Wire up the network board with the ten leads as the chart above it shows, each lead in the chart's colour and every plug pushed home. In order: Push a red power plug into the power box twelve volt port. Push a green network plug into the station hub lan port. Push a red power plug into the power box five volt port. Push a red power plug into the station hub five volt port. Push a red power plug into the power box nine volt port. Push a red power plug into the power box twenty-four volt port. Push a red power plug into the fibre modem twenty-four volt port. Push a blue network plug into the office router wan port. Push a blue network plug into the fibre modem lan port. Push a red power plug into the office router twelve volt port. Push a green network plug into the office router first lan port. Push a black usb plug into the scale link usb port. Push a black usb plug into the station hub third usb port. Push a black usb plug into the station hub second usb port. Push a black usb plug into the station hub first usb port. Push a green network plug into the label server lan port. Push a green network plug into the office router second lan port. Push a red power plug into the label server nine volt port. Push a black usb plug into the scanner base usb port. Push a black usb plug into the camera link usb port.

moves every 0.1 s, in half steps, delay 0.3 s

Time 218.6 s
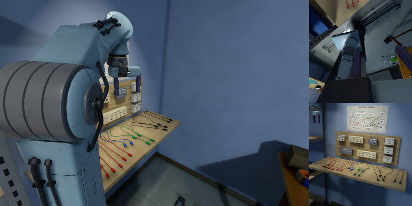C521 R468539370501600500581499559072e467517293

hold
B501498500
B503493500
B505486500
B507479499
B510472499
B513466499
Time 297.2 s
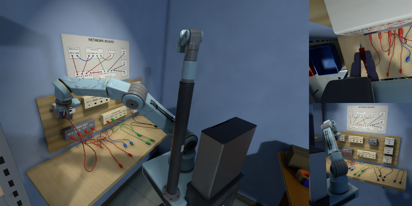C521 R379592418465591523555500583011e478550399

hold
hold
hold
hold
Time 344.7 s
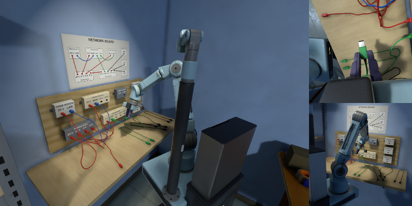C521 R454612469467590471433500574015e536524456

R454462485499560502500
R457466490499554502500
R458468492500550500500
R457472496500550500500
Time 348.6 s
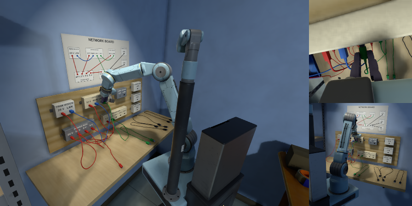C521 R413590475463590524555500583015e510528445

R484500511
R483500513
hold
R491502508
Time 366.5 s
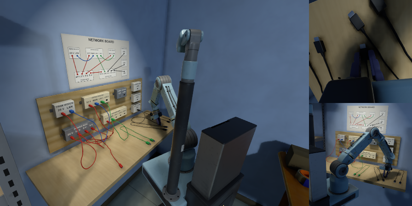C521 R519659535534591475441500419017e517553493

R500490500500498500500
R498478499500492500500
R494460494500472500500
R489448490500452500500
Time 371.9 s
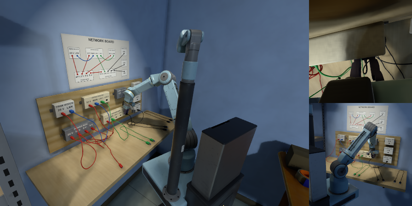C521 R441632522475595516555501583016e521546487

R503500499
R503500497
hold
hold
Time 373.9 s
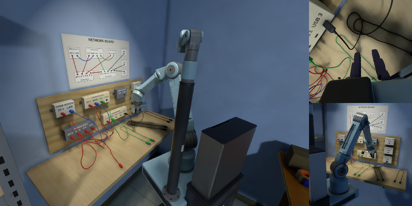C521 R470624513490594533596501528025e530526460

R578510501503568499500
R578512501503570499500
R577516503503570497500
R575518502501568496500
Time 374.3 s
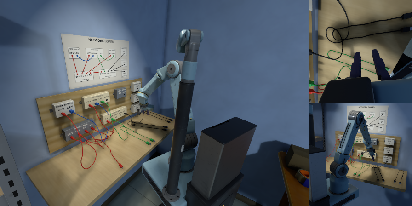C521 R488626512508593536597501476025e531524454

R575520504501568498500
R574522506503568499500
R572526505501568496500e501512534
R568530506499566496500
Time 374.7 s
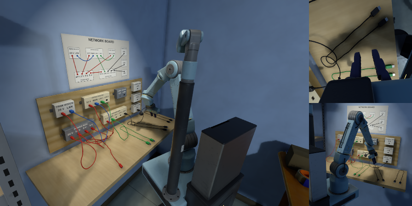C521 R505630512527592527571500430025e530525455

R565534509501566498500
R559540507501568496500
R551544506499562496500
R539546504499552497500
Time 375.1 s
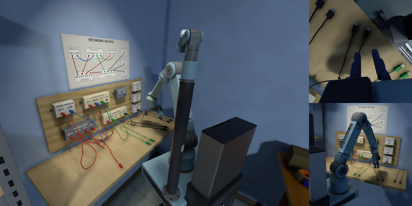C521 R520636514539592511526500404025e530528463

R527544503500536500500
R515538501500522500500
R506526500
R501512503500502500500
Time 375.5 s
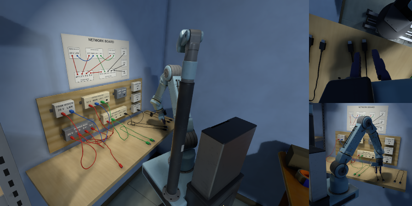C521 R529646515542591495487500401025e528534473

R500504500
hold
hold
hold
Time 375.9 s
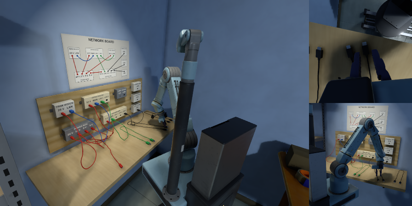C521 R530650515541591492482500402025e527536476

R500506500
R501512498
R501526498
R500536500
R501536503e494520525
R502528501e497516520
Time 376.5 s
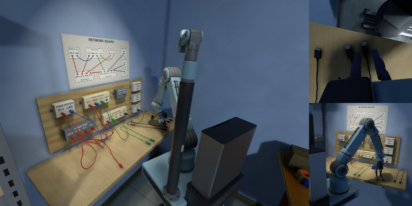C521 R530652515541591492483500402025e526537478

R500518500
R498508499500500500475
hold
hold
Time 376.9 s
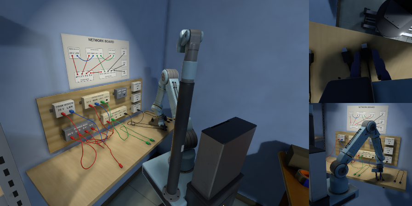C521 R530659515542591492483500402025e525541483

hold
hold
hold
hold
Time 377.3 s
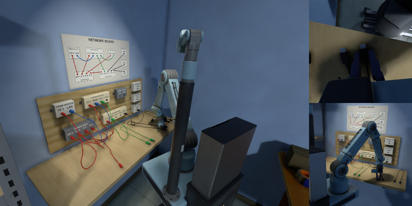C521 R530660515542591492483500402017e525541483

hold
R500490500500498500500
R496478499500492500500
R487456496500474500500
R475440492500456500500
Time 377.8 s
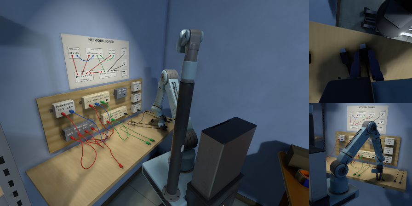C521 R530660515542591492483500401017e525541482

R461440485500442500500
R449446483501434498500
R439454480501430498500
R434462478500430500500
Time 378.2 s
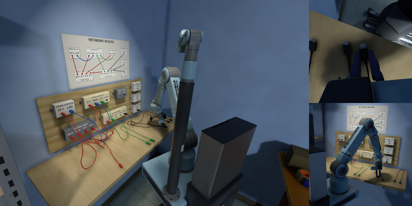C521 R526649513542591503508500400017e526533471

R427470478500430500500
R425474479500432500500
R422478480500432500500e506488470
R418482481499430502500e505490478
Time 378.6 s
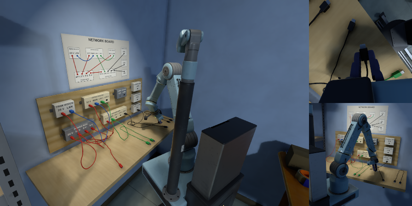C521 R512639509535591524558500419017e526527458

R417486483499430502500e502494482
R415488482502428501500e498496487
R414490486502430501500
R413492488500430500500
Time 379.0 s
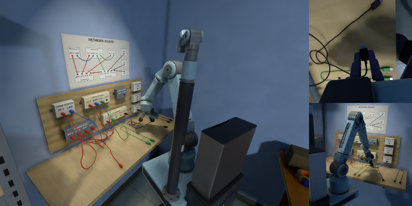C521 R494635504517591538591500460017e526525452

R412494492500428500500
R411496494499428502500
R414498499499430502500
R415500503500432500500
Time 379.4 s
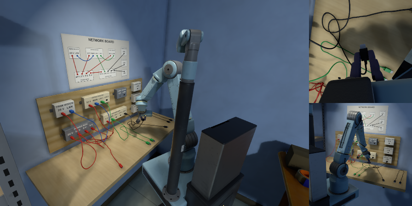C521 R475633501495590542599499513017e525525453

R417502508500436500500
R422504512499440502500
R430504519499456502500
R440504522500472500500
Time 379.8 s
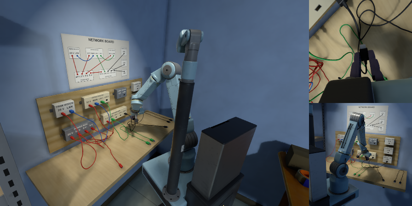C521 R456632501474591534579499562017e523529463

R453504520500484500500
R466502518e491524533
R482502511e495516522
R492502506e497506508
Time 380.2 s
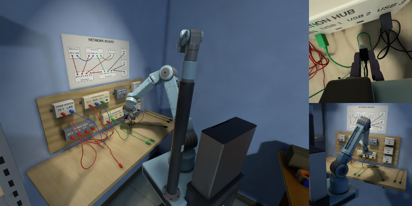C521 R441633505465591524557500582017e521537475

R497500501500500500500e497502501
hold
hold
R501500503
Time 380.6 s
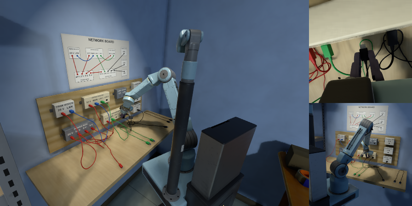C521 R437634507465590524556500583017e520539478

R503498505
R504498508
R503498509
R501498509497498501500
R499496508
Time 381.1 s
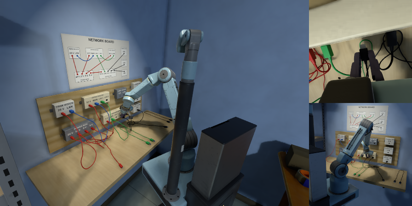C521 R438633507465590524556500583017e520539478

R499498510
R495500509
R493500508
R492500506
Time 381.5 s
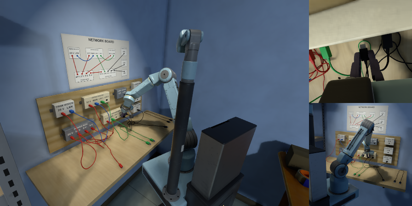C521 R438633510464590523555501584017e522540480

R490500505
R490500505
R491500508
R489500509
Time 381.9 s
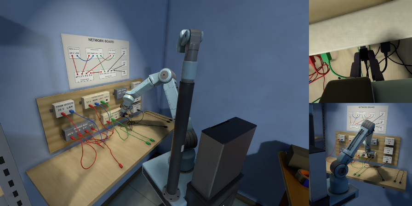C521 R436633511464591523555501583017e521541481

R486500510
R484500509
R484500511
R492500506
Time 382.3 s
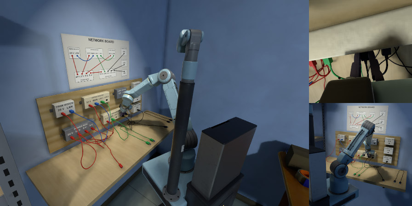C521 R435633512465591522555501583017e520542482

R497500503
R500500500
R503500499
R503500497
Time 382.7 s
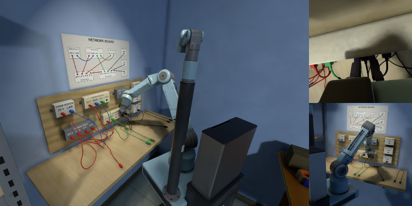C521 R434633512465591522555501583017e519543482

hold
hold
R503498499501500498510
R501498498501500498508
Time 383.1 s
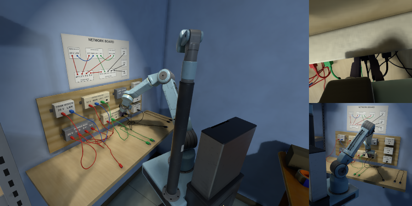C521 R434633512464590523555501584017e519542482

hold
R501498498
R504492493
R516484489498502499500
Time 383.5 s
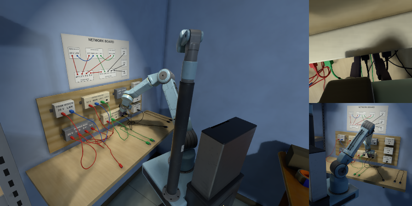C521 R434633512464590523555500584025e519542481

R544474483500512500500
R568468479500524500500
R583472484500544500500
R587484499500560500500
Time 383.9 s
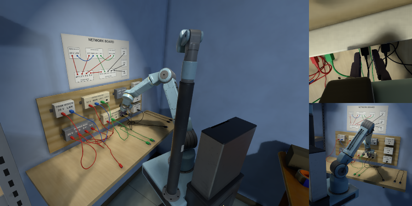C521 R439629510465591524558500581025e523538477

R583492509500566500500
R585496516500568500500
R586500520500568500500
R584504526500568500500e507492485
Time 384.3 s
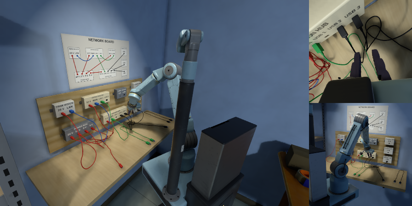C521 R457625509477590536585501552025e527528462

R583506530499568497500
R584506532499568497500
R578506530500566500500
R579508535500568500500
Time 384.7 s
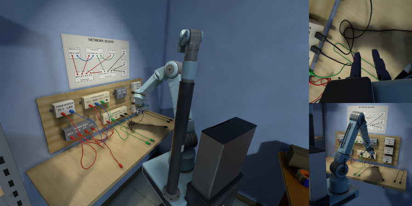C521 R476625514498591542600501502025e529526457

R577512536501568498500
R575512535501568498500
R574512537498566499500
R573514539498566499500
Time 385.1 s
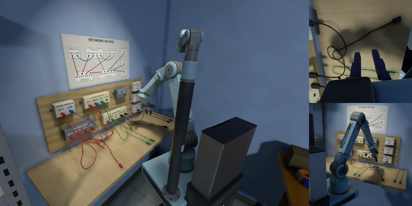C521 R494627522520591538588501452025e528527460

R571516539500566500500
R570516538500566500500e508524547
R567518539500566500500e508528551
R567520539500566500500e508530553
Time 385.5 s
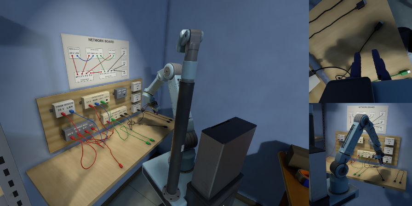C521 R510630530536591522553500415025e528530468

R565522539500566500500
R563524540500566500500
R560530541500566500500
R556534540500564500500
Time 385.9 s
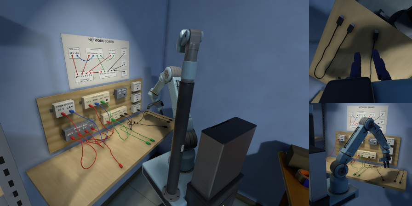C521 R525635539542591502504500400025e530537479

R549538535500558500500
R539540530500550500500
R527540522500536500500e516540541
R516536514500522500500e515532530
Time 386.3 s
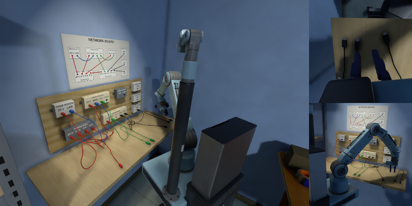C521 R538642548538591482456500410025e533547492

R506524506500510500500
R502512501500504500500
hold
R500502500
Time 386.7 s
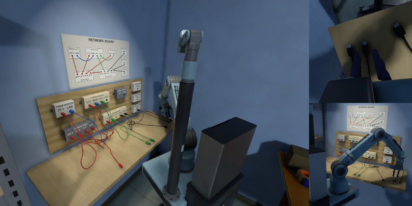C521 R542649551534591474440500420025e535554499

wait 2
R500504500
R500512500
R500526500
R500536500
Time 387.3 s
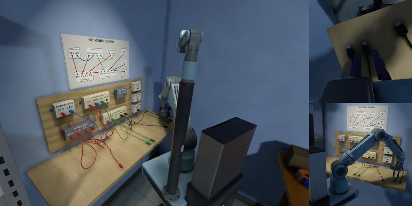C521 R542650551534591474439500421025e535554499

R501536498
R500528500
R500518500
R500510500500500500475
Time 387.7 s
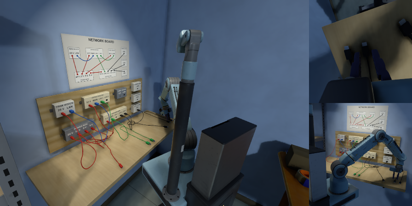C521 R542656551534591474439500421025e534558502

hold
hold
hold
hold
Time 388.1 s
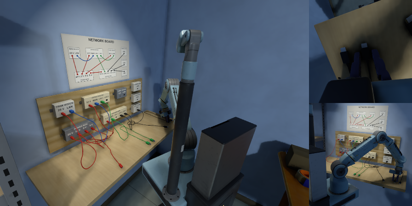C521 R542660551534591474439500421020e534559503

hold
hold
hold
R503490497
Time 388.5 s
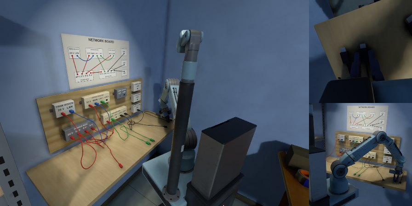C521 R542660551534591474439500421017e534559503

R508476494
R520444485
R529416476
R528394465e525428439
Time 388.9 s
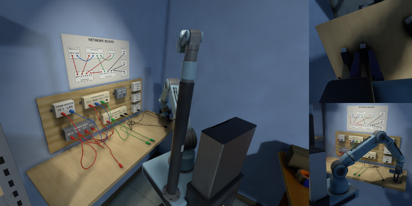C521 R543657550534591474439500420017e535557501

R523388457500494500500e524426428
R509398453500476500500
R492410449498458499500
R473428447499446497500
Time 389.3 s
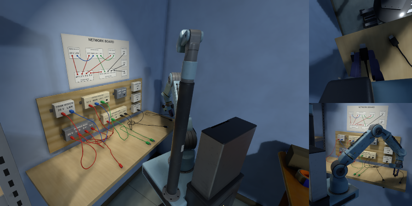C521 R548636543534591475441500419017e539542488

R461446447501440498500
R446460448500436500500
R437472449498436499500
R432482450498436499500
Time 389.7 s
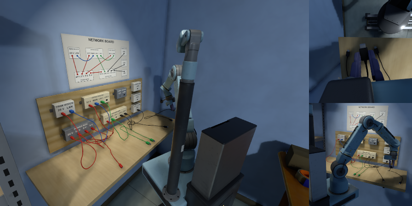C521 R544619532541591490476501403017e539529469

R430490451500436500500
R425496454500436500500
R423500458500438500500
R420504461500438500500
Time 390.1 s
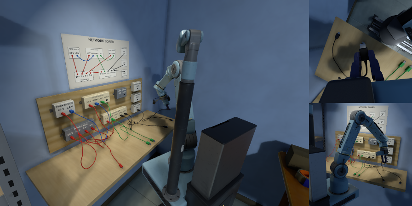C521 R529615520541590511525500403017e538523453

R418506460500436500500
R418508462500436500500
R417512464499436502500
R415514465499436502500
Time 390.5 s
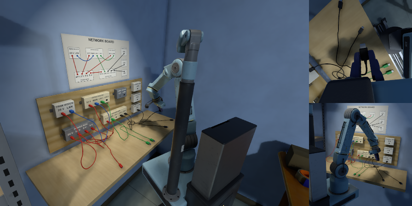C521 R511615511532590529567500426017e537521445

R414514467500436500500
R411516468500436500500
R413518471499438502500
R412520473500438500500e482506522
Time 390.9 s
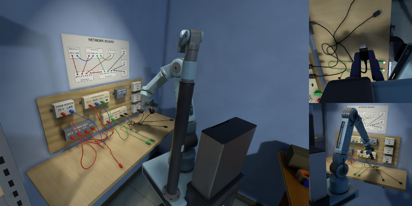C521 R492618503514590540594500467017e534520442

R411522475500436500500
R411522481499436502500
R409522482499436502500
R410522487500438500500
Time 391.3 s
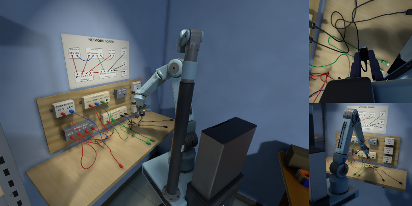C521 R473623497494591542599499515017e530522446

R410524491500440500500
R413524496499444502500
R417524504499448502500
R427520511500462500500e472540565
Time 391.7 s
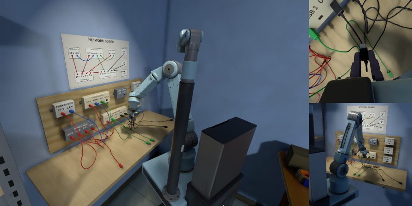C521 R453628493475591534580500559017e523526455

R437518517500476500500
R452514518499486502500
R467508516499492502500
R484504511
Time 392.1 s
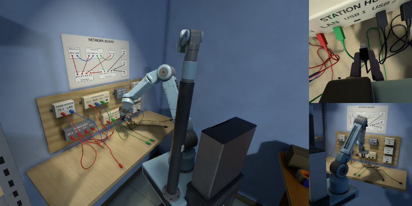C521 R436632495466591525559500581017e516535469

R494502506
R497500501502500501500
hold
hold
